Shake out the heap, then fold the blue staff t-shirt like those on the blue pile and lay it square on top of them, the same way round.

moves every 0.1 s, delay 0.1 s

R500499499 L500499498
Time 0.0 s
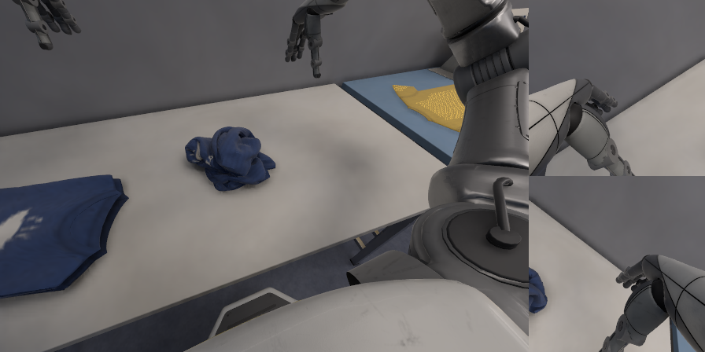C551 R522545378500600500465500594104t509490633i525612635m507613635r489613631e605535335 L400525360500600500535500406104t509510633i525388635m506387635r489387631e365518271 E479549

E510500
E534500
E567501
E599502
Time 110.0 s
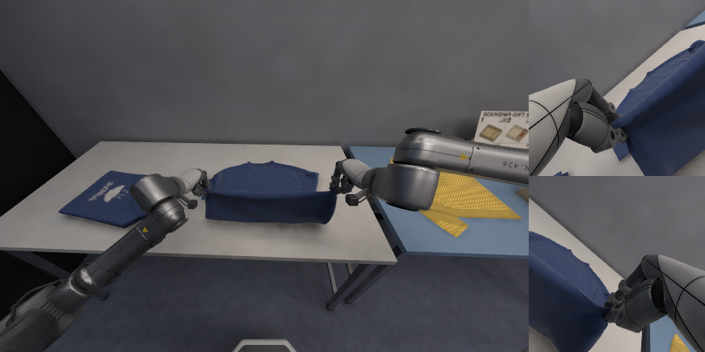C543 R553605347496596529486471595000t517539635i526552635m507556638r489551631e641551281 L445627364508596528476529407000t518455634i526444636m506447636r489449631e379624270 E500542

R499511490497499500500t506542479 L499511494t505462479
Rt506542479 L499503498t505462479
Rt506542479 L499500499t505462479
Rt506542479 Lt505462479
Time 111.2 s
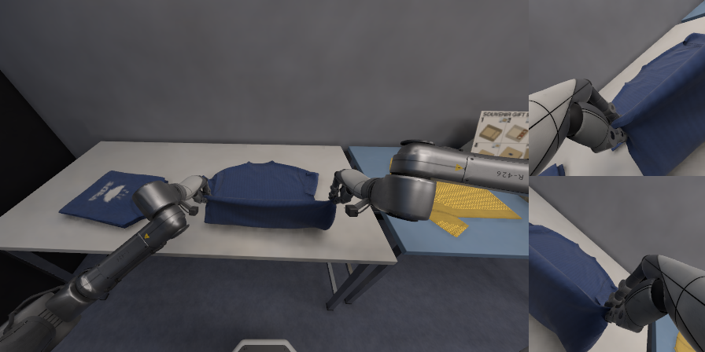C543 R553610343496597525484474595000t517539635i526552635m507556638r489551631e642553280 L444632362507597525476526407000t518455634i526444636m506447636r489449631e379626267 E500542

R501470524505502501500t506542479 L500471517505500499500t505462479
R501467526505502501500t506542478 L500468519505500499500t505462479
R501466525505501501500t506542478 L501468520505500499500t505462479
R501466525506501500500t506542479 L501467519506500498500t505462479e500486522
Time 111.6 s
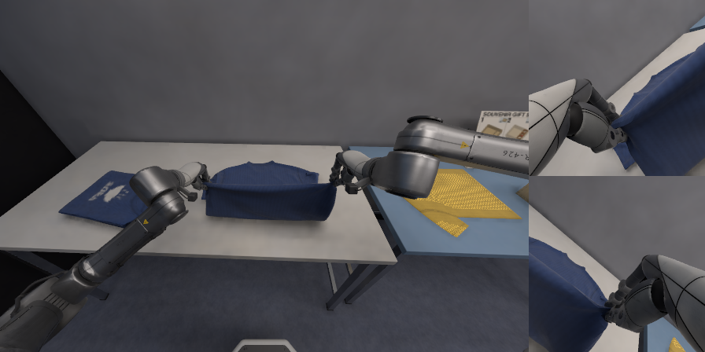C543 R553598354495595532487468594000t517539635i526552635m507556638r489551631e641549282 L445620369508595531476532408000t518455634i526444636m506447636r489449631e379623274 E500542

R501467525506501500500t506542479e495489507 L500468518506500498500t505462479e500486520
R501467525506501501500t506542479 L500468519505500499500t505462479e502487521
R501466525506501501500t506542478 L500468519505500499500t505462479
R501466526506502501500t506542478 L500468519506500498500t505462479
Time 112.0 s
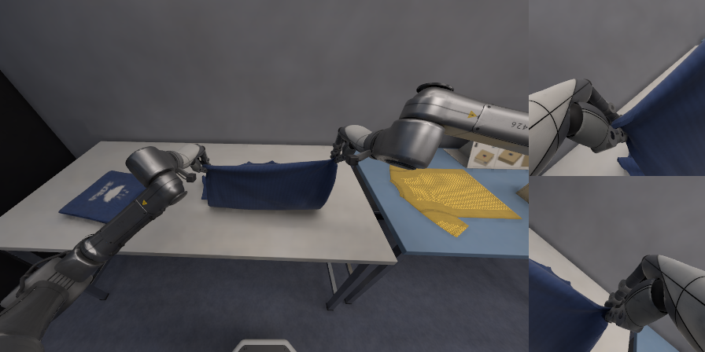C543 R554584365495592539488461591000t517539635i526552635m507556638r489551631e639545284 L445607378510592538477539411000t518455634i526444636m506447636r489449631e380617283 E500542

R501467526506502501500t506542478 L500468519506500498500t505462479
R501467525506501501500t506542479 L500468519506500499500t505462479
R501466525506501500500t506542479 L500468519505500499500t505462479
R501467524506501500500t506542479 L501468518505500499500t505462479
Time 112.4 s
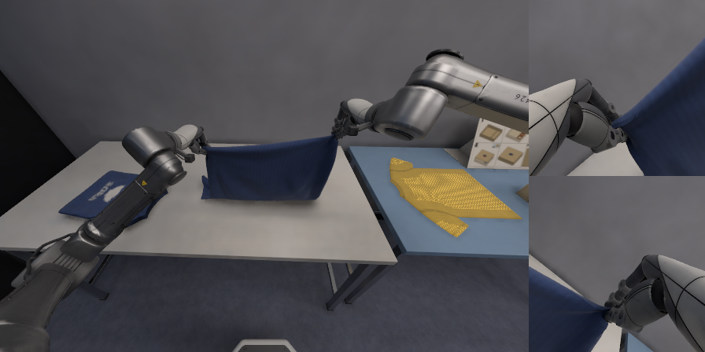C543 R555570377495589546491454588000t517539635i526552635m507556638r489551631e636542287 L446593387512588545478547414000t518455634i526444636m506447636r489449631e382612291 E500542

R501467525506502501500t506542478 L500468518506500498500t505462479
R501467525506502501500t506542478 L500469518506500498500t505462479
R501467525506501501500t506542479 L500469519506500499500t505462479
R501466525506501501500t506542479 L500468519506500499500t505462479
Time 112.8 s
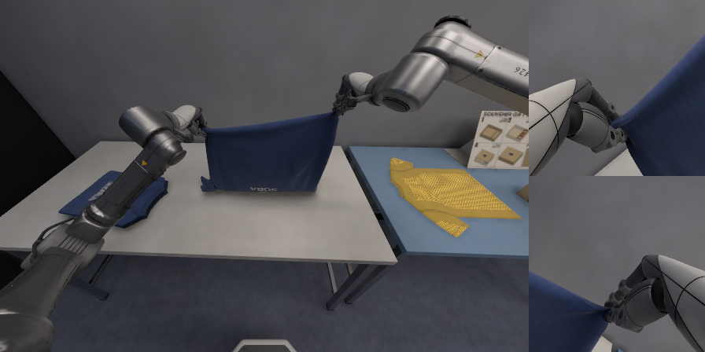C543 R555556388496585553493447585000t517539635i526552635m507556638r489551631e633539292 L446580396514585551479553418000t518455634i526444636m506447636r489449631e384606299 E500542

R501466522506501501500t506542479 L501467517505500499500t505462479
R500466517505501500500t506542479 L501467515504500499500t505462479
R501467514505501500500t506542479 L500467514504500499500t505462479
R500467513505501500500t506542479 L500467513504500499500t505462479
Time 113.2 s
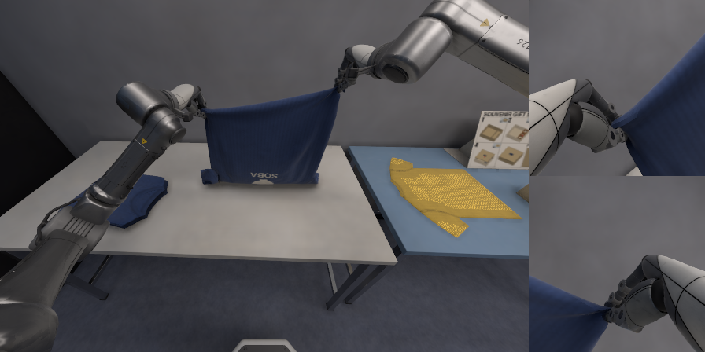C543 R556544397496582558494442581000t517539635i526552635m507556638r489551631e629536296 L447568403514582556479558421000t518455634i526444636m506447636r489449631e387599306 E500542

R500467513504501500500t506542479 L500467513504500499500t505462479
R501467513504501500500t506542479 L500467514504500499500t505462479
R500467514504501501500t506542479 L500467514504500499500t505462479
R500467513504501501500t506542479 L500467513504500499500t505462479
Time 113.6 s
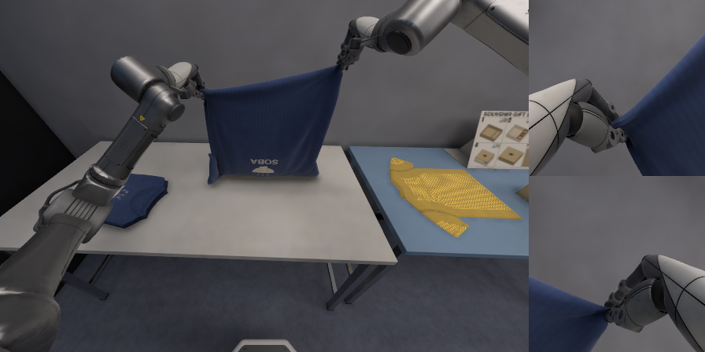C543 R556529404497578563495437578000t517539635i526552635m507556638r489551631e625532300 L447553410516578560480562425000t518455634i526444636m506447636r489449631e390591312 E500542

R500468513504501500500t506542479 L500467513504500499500t505462479
R500467513505501500500t506542479 L500467513504500499500t505462479
R501466513505501500500t506542479 L500467513504500499500t505462479
R501467513504501500500t506542479 L500467513504500499500t505462479
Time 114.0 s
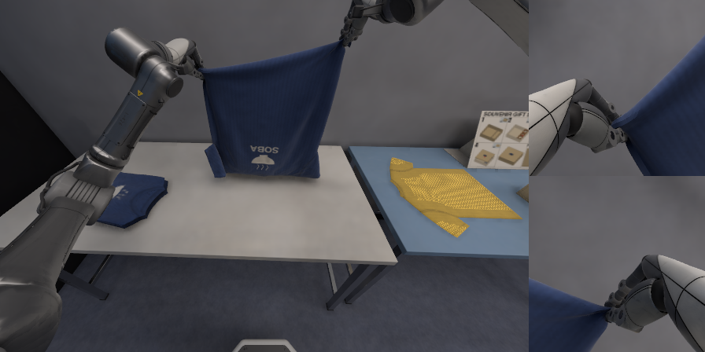C543 R556515411497574567497433574000t517539635i526552635m507556638r489551631e620528303 L447540417517575564481566428000t518455634i526445636m506447636r489449631e393582318 E500542

R500467513504501500500t506542479 L500467513504500499500t505462479
R500467513504501500500t506542479 L500467513504500499500t505462479
R501467513504501500500t506542479 L500467513504500499500t505462479
R500467513505501501500t506542479 L500467513504500499500t505462479
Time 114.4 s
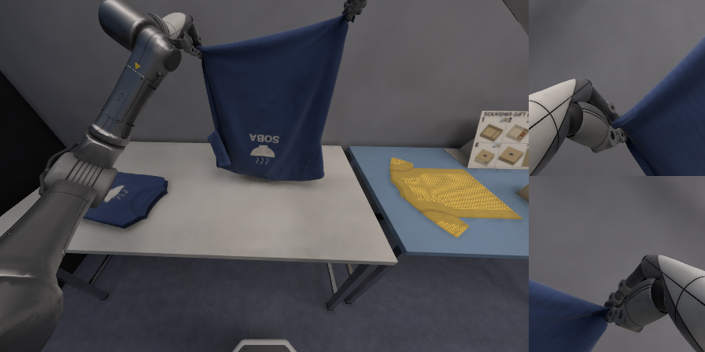C543 R557501417498571570497430571000t517539635i526552635m507556638r489551631e614523307 L448526423518572567481570431000t518455634i526445636m506447636r489449631e397573322 E500542

R500467513505501501500t506542479 L500467513505500499500t505462479
R500467513504501500500t506542479 L500467513505499499500t505462479
R500474510503501500500t506542479 L500474510t505462479
R500487503t506542479 L500486504502500499500t505462479
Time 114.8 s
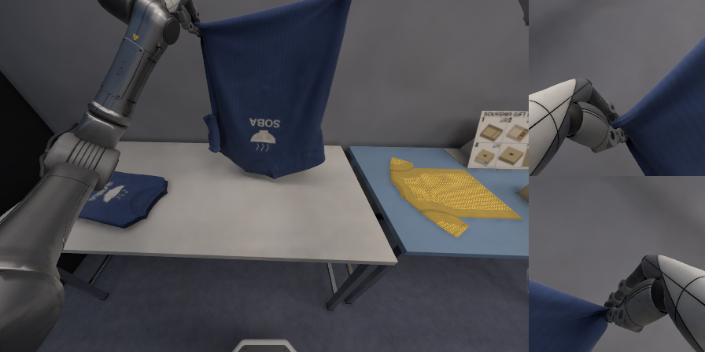C544 R557488424498568573498427568000t517539635i526552635m507556638r489551631e607518310 L448513430519568571482574435000t518455634i526445636m506447636r489449631e402563326 E500542

R500496499502500500500t506542479 Lt505462479
Rt506542479 Lt505462479
Rt506542479 Lt505462479
Rt506542479 Lt505462479
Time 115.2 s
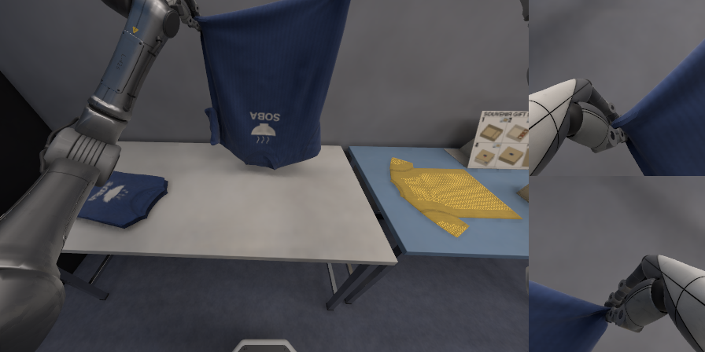C543 R557486424498567574499426567000t517539635i526552635m507556638r489551631e605517311 L448511431519567572483574435000t518455634i526445636m506447636r489449631e403561327 E500542

Rt506542479 Lt505462479
Rt506542479 Lt505462479 B502500500
Rt506542479 Lt505462479 B508500500
Rt506542479 Lt505462479 B517500500
